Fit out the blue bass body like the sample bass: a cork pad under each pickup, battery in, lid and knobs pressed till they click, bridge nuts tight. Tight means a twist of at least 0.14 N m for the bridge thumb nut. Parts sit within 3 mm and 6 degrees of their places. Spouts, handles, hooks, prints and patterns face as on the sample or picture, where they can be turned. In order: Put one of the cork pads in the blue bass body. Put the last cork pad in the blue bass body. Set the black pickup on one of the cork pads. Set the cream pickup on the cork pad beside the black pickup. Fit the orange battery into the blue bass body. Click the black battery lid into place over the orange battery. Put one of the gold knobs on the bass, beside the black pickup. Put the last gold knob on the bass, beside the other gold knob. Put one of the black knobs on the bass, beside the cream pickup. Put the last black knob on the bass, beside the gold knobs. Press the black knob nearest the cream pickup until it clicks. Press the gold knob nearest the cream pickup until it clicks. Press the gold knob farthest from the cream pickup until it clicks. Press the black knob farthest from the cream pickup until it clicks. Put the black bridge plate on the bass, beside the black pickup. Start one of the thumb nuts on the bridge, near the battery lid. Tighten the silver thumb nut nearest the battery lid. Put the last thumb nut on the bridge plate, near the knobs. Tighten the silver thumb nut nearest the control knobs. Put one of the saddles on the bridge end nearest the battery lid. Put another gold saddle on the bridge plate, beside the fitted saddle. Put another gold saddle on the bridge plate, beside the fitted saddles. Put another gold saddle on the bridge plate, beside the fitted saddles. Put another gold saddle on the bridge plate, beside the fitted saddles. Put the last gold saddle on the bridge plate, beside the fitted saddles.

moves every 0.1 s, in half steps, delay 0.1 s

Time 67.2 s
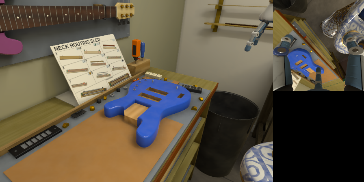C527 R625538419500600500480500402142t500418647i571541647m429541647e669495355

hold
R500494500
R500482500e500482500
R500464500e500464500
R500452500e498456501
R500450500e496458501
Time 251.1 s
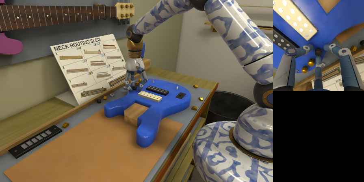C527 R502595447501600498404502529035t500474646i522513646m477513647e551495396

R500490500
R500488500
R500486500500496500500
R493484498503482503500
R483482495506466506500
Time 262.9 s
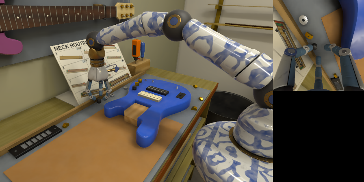C527 R462601433500600500502500400036t500474647i523513647m477513647e534519400

hold
hold
R500494500500494500500t500503500i497498500m503498500
R500488500503486501500t500509500i492495500m508496500
R501480497504472505500t500512500i489494500m511494500
R504474492506458506500t500512500i489494500m511494500
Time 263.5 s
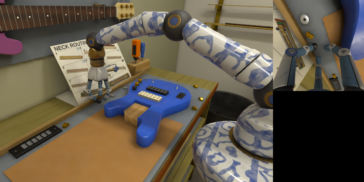C527 R462600433500600501507501400031t500477647i521512647m480512647e534518400

R509470484510444509500t500502499i496498498m504498498
R513470472512430510500t500506498i492495496m508495496
R519476465514426510500t500501500i499499500m501499500
R520484461515430507500t500504499i496498499m504498499
R517492464515442505500t500505498i494497497m506497497
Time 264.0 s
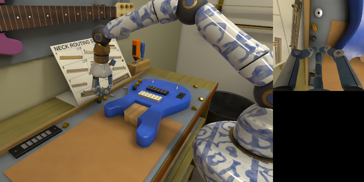C527 R465593428489599508558513419006t500488645i509505645m491505645e544504400

R513496472511456502500t500501501i500500501m500500501
R510498481505476502500t500499501i500500501m499500501
R506500487t500502500i497498499m503498499
R502506493500498500500t500501500i500500501m500500501
R501512497t500503498i497498498m504498498
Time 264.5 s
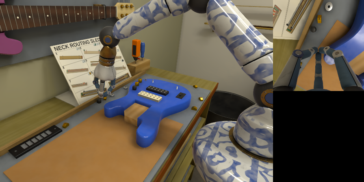C527 R468592421483598512581521445003t500490646i508504646m492504645e550497398

R500512500t500499501i502501501m498501501
R500508500m498501501
hold
Ri501501501m499501501
hold
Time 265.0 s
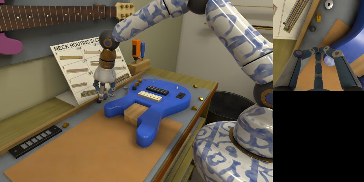C527 R468594421483598512581521445005t500490647i509505646m491505646e549498398

hold
R499492504503502501500t500494500i505503500m495503500
R497488510504504505500t500489500i510506500m490506500
R490488520508508510500t500486500i512507500m488507500
R483494536514512514500
R473500548518516521500
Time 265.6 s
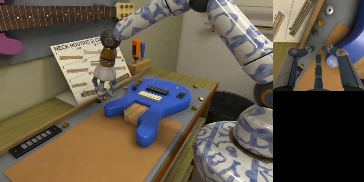C527 R466592425479596517577528443027t500478647i518510646m482510646e550496397

R472506557521518524500
R475514549519516523500
R482522534513512519500
R492522518509508512500
R498518507505504507500
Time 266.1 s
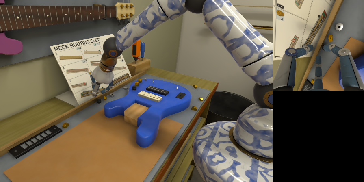C527 R460595436466588534563548439034t500475647i522512647m478512647e546497393

R501518502
R501516502
R500512500
R500508500
hold
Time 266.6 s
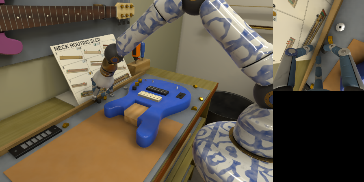C527 R459599438464586536560551439034t500475647i522512647m478512647e543498392

hold
hold
R502500499
R502504499
R500508500
R500510500
